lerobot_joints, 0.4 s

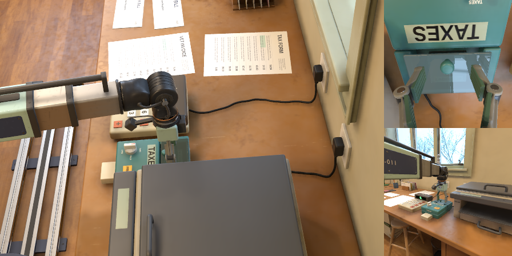R joints -9 87 68 85 0 -86 9, 654 99 75, 0 0 -100, 0 100 0, 66. Torso joints 609. Camera 758 -951 1264, -3 69 -72, 100 -4 -8
{"j1.pos": -9.3, "j2.pos": 86.6, "j3.pos": 67.8, "j4.pos": 85.4, "j5.pos": 0.0, "j6.pos": -86.5, "j7.pos": 9.4, "grip.pos": 69, "t1.pos": 609.4}

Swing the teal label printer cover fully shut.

{"j1.pos": -9.4, "j2.pos": 89.5, "j3.pos": 65.9, "j4.pos": 83.3, "j5.pos": 0.0, "j6.pos": -89.4, "j7.pos": 9.4, "grip.pos": 100, "t1.pos": 609.3}
